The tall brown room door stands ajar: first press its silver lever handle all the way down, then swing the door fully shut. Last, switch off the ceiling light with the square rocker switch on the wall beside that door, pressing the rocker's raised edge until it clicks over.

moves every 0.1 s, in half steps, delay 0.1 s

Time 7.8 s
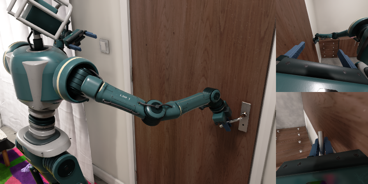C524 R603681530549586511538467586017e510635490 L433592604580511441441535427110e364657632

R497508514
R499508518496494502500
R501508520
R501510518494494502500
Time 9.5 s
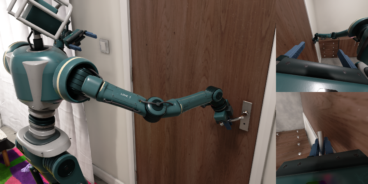C524 R605680533546587517540463584017e511633494 L433592604580511441441535427110e364657632

R489462517521514517500
R491462514519514517500
R494468510515510515500
R496474508511506512529
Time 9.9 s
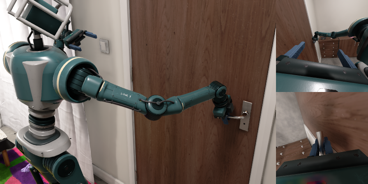C524 R602674536537588528554455571016e512631494 L433592604580511441441535427110e364657632

R498480506506504508500
R498488502502504506500
hold
R498496496
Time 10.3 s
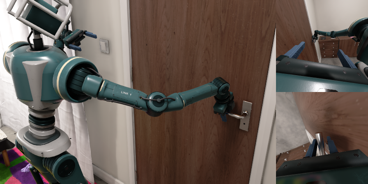C524 R601670537532589533560454565038e513629496 L433592604580511441441535427110e364657632

R491478488
R481458477
R462440462
R444432449502502500500e482504409
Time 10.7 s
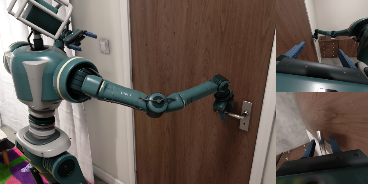C524 R599665535532589533560454566045e513629491 L433593604580511441441534427110e364657632

R429438439
R421456438
R423474443500500502500e459480398
R432484451e461498428
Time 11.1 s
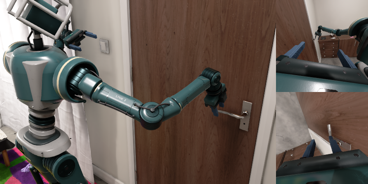C524 R585653524533588533560453565045e506627469 L433592604580511441441535427110e364657632

R448492462e466506450
R461498470e472508465
R477500483500502502500e483506481
hold
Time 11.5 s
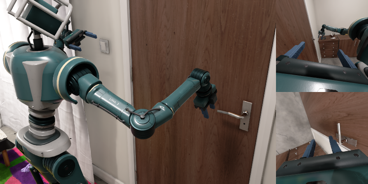C524 R573650517533589533559454566045e499628456 L433592604580511441441535427110e364657632

hold
hold
L505502514498492502460
L507506530496484504460
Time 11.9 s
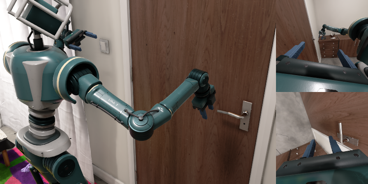C524 R572650516532589533560454565045e498628455 L433592604580511441441535427110e364657632

L510512546492474506460
L512516553490468508460
R500500498 L515516559490466510460
L513516561490466510460
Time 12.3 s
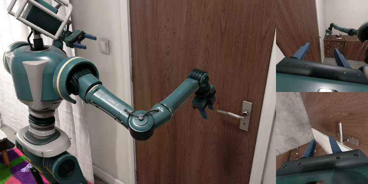C524 R572650516532589533560454565045e498628455 L435595613588512455453528416077e359658632

L511518564490466510460
L509518564490466508460e484502499
L507518564492466508460e488500499
L505518564492466510460
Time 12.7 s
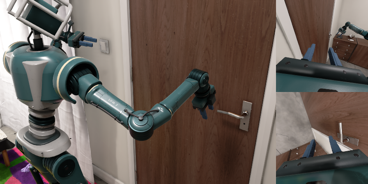C524 R572650516532589533560454565045e498628455 L438598627596516477474519405041e354658632

L503520566490466510500
L503520564490466510500
L501520562490466510500
L499520562490466508500
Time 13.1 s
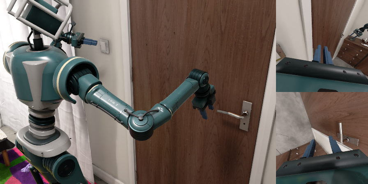C524 R572650516532589533560454565045e498628455 L438602641597523500497512401005e351657633

L497520562490466508500
L497520562490466510500
L497518560492466510500e508492508
L495518560492464510500
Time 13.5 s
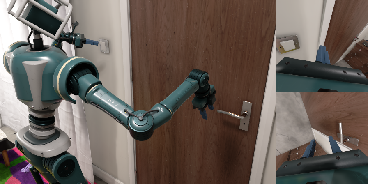C524 R572650516532589533560454565045e498628455 L438607654593530522522505403000e350655634

L493518558490466510500
L491520556490466510500
L492518552490466508500
L492518550492466508500
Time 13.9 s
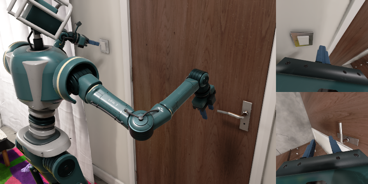C524 R572650516532589533560454565045e498628455 L436611667582539543546501411000e352653636

L490516550492466510500
L490516547490466510500
L492512538490470508500e511478518
L493510530492476506500e499474520
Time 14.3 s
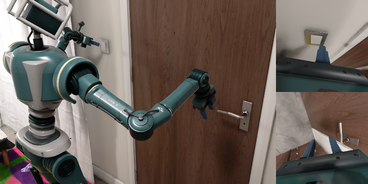C524 R572650516532589533560454565045e498628455 L434614677566548558567500425000e356650639

L493508524496480506500e495478516
L495506516496486504500e497482512
L498502508498492502500e496488508
hold
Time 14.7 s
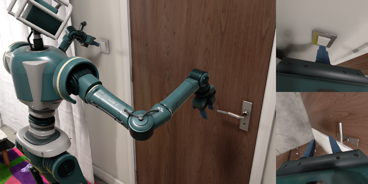C524 R572650516532589533560454565045e498628455 L433616683554553566577500436000e356645642

hold
hold
L502500500
L506502504e496492504
L508502506e492488506
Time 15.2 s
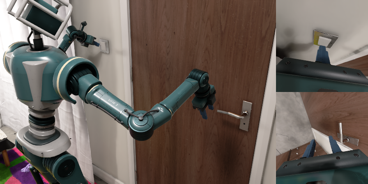C524 R572650516532589533560454565045e498628455 L433616683553553566578500437000e356644643

L508500508e492486508
L508502506e496490506
L508502506
L508500506
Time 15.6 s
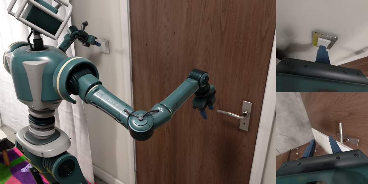C524 R572650516532589533560454565045e498628455 L435617684553553566578500437000e354642644

L508500508
L508500508
L508500508
L508500508
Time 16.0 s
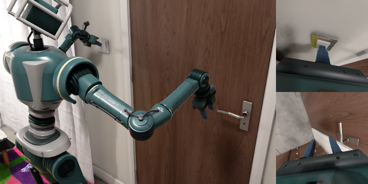C524 R572650516532589533560454565045e498628455 L437617686553553566578500437000e356641644

L508500508
L506500510
L506500508
L508500508
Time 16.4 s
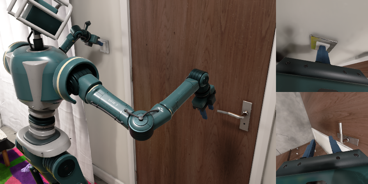C524 R572650516532589533560454565045e498628455 L438617688553553566578500437000e357641645

L508500510
L500500500
hold
hold
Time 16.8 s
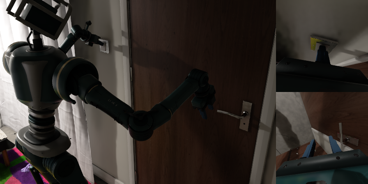C524 R572650516532589533560454565045e498628455 L439616688553553566578500437000e357641645

hold
hold
hold
L487498489
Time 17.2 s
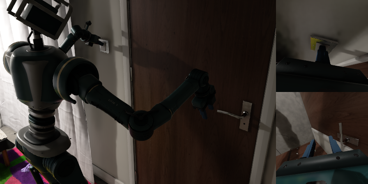C524 R572650516532589533560454565045e498628455 L439617688553553566578500437000e357641645

L475496473500500500540
L458492454500500500540e454490504
L449490442500500500540e442484507
L443490439500500500540e442484503
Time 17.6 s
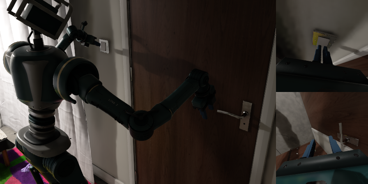C524 R572650516532589533560454565045e498628455 L432615681553553566578500437012e352640645

L447492440498500500540e442476505
L458494454498500502534
L473496469
L487498485
